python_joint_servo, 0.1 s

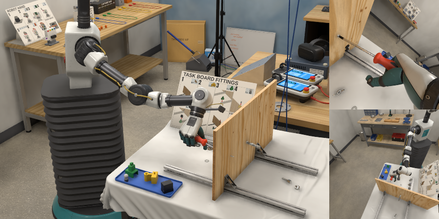R joints 56 36 42 -15 -104 97, 451 -652 867, 1 0 -100, -64 -77 0, 0, tips 53 16 119, 18 28 73, 6 33 67, -8 33 60, -24 37 53. Torso joints 275. Base. Camera 148 -2270 1853, 10 89 -44, 99 -13 -3
arm.servo_j([0.976, 0.621, 0.732, -0.264, -1.817, 1.695])
arm.gripper.move(0.000)
arm.move_thumb(0.053, 0.016, 0.119)
arm.move_index(0.018, 0.028, 0.073)
arm.move_middle(0.006, 0.033, 0.067)
arm.move_ring(-0.008, 0.033, 0.060)
arm.move_little(-0.024, 0.037, 0.053)
torso.move(0.275)
base.move(0.000, 0.000, 0.000)

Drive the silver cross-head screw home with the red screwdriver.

arm.servo_j([1.026, 0.652, 0.701, -0.119, -1.834, 1.720])
arm.gripper.move(0.001)
arm.move_middle(0.006, 0.036, 0.065)
arm.move_ring(-0.012, 0.039, 0.063)
arm.move_little(-0.023, 0.038, 0.053)
